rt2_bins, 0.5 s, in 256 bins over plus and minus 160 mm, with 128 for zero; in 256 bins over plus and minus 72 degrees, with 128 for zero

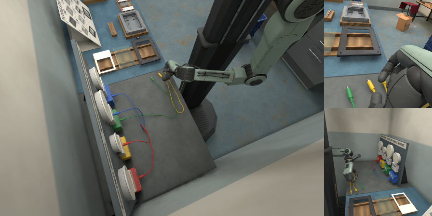R -119 -298 74, -11 -41 -90, -94 35 -4, 12, tips 22 34 128, 23 79 130, 8 52 89, -13 48 80. Base. Camera 430 -509 946, -35 15 -92, 24 97 7

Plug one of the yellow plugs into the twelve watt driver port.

0 105 141 93 129 130 125 227 128 128 128 128 128 128 128 128 128 128 128 128 128 128 128
